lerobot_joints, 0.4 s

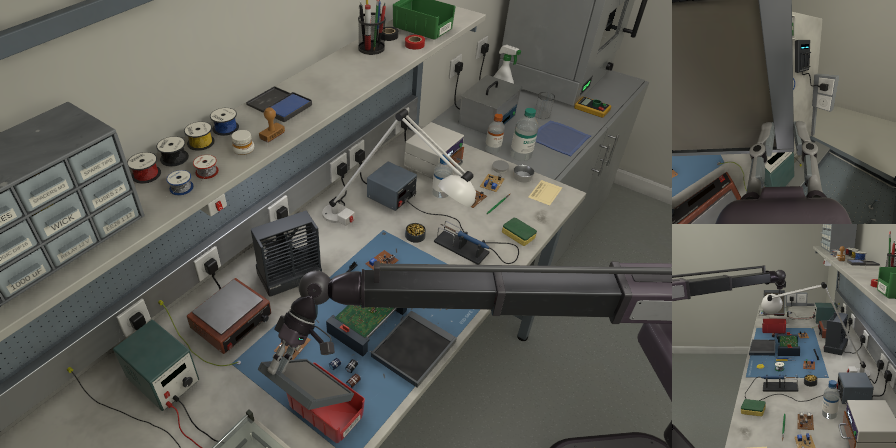R joints -83 225 255 -141 65 28, 72 1048 1134, -52 49 -70, -49 50 71, 21. Torso joints 770. Camera -672 944 2223, 74 -4 -67, -8 -100 -3
{"j1.pos": -82.6, "j2.pos": 225.2, "j3.pos": 254.6, "j4.pos": -140.5, "j5.pos": 65.0, "j6.pos": 28.5, "grip.pos": 30, "t1.pos": 770.4}

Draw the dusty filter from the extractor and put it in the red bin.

{"j1.pos": -82.5, "j2.pos": 226.5, "j3.pos": 255.8, "j4.pos": -144.8, "j5.pos": 67.9, "j6.pos": 29.4, "grip.pos": 0, "t1.pos": 770.3}
